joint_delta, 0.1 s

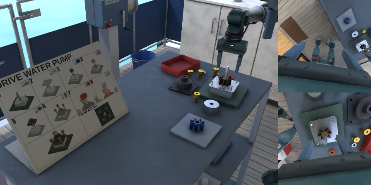R joints 72 72 -68 116 -93 97 -10, 393 -332 991, 1 0 -100, 80 -60 0, 68. L joints 120 18 -82 67 -68 115 -123, 472 89 1268, 0 0 -100, 0 -100 0, 110. Torso joints 413. Base. Camera 860 672 1510, -8 -85 -53, -100 9 1

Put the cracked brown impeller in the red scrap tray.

R488501494501490486500500 L500500500501500500500500 B500500500
